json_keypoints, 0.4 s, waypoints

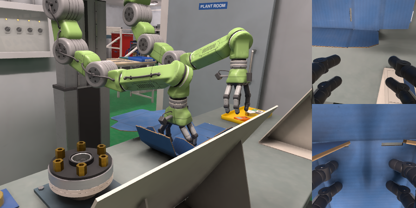R 551 -61 899, -1 11 -99, -100 -1 1, 73, tips 19 -45 146, 18 45 146, -18 42 146, -18 -43 146. L 659 160 1015, 14 -9 -99, 0 100 -9, 70, tips 18 43 147, 18 -43 147, -18 -43 147, -18 43 147. Base. Camera 999 -721 1269, -62 74 -27, 76 65 5
{"right": {"points": [552.4, -74.8, 1018.6, 597.7, -60.6, 898.9, 504.3, -61.5, 899.9], "thumb": [18.7, -44.8, 146.3], "index": [18.4, 44.6, 146.5], "middle": [-18.4, 42.2, 146.2], "ring": [-18.4, -42.9, 146.5]}, "left": {"points": [641.8, 170.9, 1133.0, 659.0, 205.3, 1010.7, 659.2, 115.6, 1018.6], "thumb": [18.5, 43.2, 147.0], "index": [18.4, -42.8, 146.7], "middle": [-18.4, -42.7, 146.6], "ring": [-18.4, 42.7, 146.6]}, "base": [0.0, 0.0, 0.000]}

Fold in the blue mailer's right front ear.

{"right": {"points": [551.3, -77.6, 998.8, 578.8, -61.1, 879.8, 522.1, -61.9, 880.1], "thumb": [18.7, -29.5, 145.3], "index": [18.4, 23.2, 144.2], "middle": [-18.4, 23.5, 144.3], "ring": [-18.4, -23.0, 144.5]}, "left": {"points": [645.2, 171.1, 1130.7, 662.1, 170.6, 1011.5, 662.2, 150.7, 1013.2], "thumb": [18.5, -13.5, 146.1], "index": [18.4, -17.7, 155.1], "middle": [-18.4, -17.7, 155.1], "ring": [-18.4, 17.6, 155.1]}}
